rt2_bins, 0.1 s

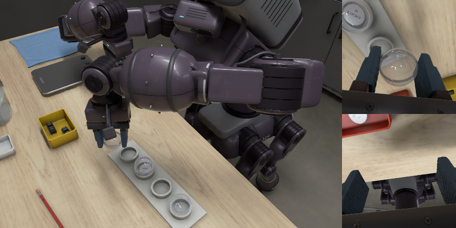R 594 -54 110, 0 0 -100, 0 -100 0, 94. L 746 202 96, 8 12 -99, 84 -54 0, 47. Camera 902 692 628, -41 -61 -67, -83 56 -1

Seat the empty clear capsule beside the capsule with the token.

0 128 128 128 128 128 128 0 121 129 125 128 128 143 133
